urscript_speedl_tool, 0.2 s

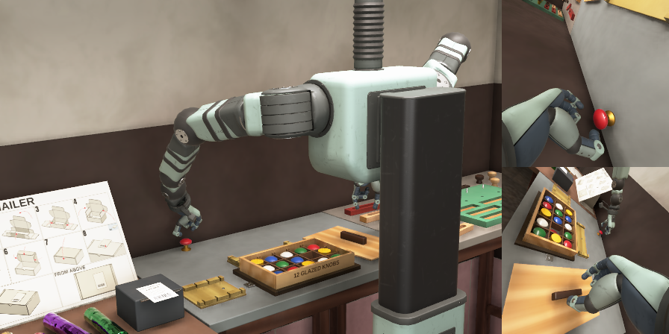R 315 540 1826, 0 100 0, -100 0 6, 23, tips 13 14 105, 13 64 105, 6 37 62, -8 34 56. L -208 622 1855, -28 94 18, -57 -1 -82, 29, tips 13 -11 90, 13 -68 91, 5 -37 63, -8 -34 55. Base. Camera 1451, -1 22 97, 100 3 0

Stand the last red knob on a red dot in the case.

speedl(in_tool([0.000, 0.000, 0.000, 0.00, 0.00, 0.00]), a=5) # right
rq_move(181) # right
set_thumb([0.000, 0.000, 0.000]) # right
set_index([0.000, 0.000, 0.000]) # right
set_middle([0.000, 0.000, 0.000]) # right
set_ring([0.000, 0.000, 0.000]) # right
speedl(in_tool([0.014, -0.004, 0.076, 0.00, 0.00, 0.00]), a=5) # left
rq_move(164) # left
set_thumb([0.000, 0.000, 0.000]) # left
set_index([0.000, 0.000, 0.000]) # left
set_middle([0.000, 0.000, 0.000]) # left
set_ring([0.000, 0.000, 0.000]) # left
set_base([0.000, 0.000, 0.00])
